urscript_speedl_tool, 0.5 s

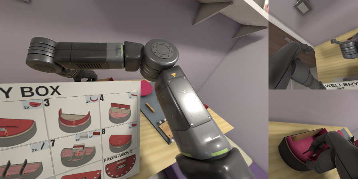R -180 302 366, 4 99 9, 38 -10 92, 24, tips 15 26 125, 23 66 125, 7 65 125, -10 40 66, -22 39 59. L -281 -17 137, 0 100 0, 60 0 -80, 96, tips 15 12 123, 23 -106 124, 6 -106 125, -10 -40 67, -21 -39 60. Base. Head -38 22. Camera 388, 12 59 80, 98 -20 0

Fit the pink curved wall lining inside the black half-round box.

speedl(in_tool([0.000, 0.002, -0.011, 0.00, 0.00, 0.00]), a=5) # right
rq_move(199) # right
set_thumb([0.000, 0.004, -0.001]) # right
set_index([0.000, 0.000, 0.000]) # right
set_middle([0.000, 0.000, 0.000]) # right
set_ring([0.000, 0.000, 0.000]) # right
set_little([0.000, 0.000, 0.000]) # right
speedl(in_tool([0.000, 0.000, 0.000, 0.00, 0.00, 0.00]), a=5) # left
rq_move(0) # left
set_thumb([0.000, 0.000, 0.000]) # left
set_index([0.000, 0.000, 0.000]) # left
set_middle([0.000, 0.000, 0.000]) # left
set_ring([0.000, 0.000, 0.000]) # left
set_little([0.000, 0.000, 0.000]) # left
set_base([0.000, 0.000, 0.000])
set_head([0.00, 0.00])
